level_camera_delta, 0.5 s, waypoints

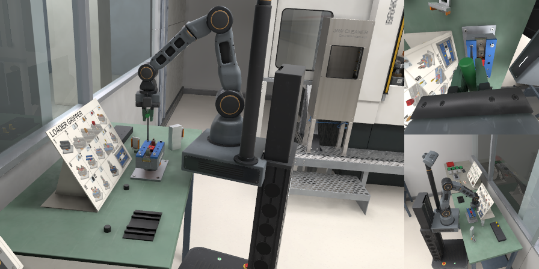R -194 452 1394, 1 100 -1, 100 -1 6, 17. Base. Camera 1516, 2 34 94, 100 -6 0

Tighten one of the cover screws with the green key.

R500500499501629499483 B500500500
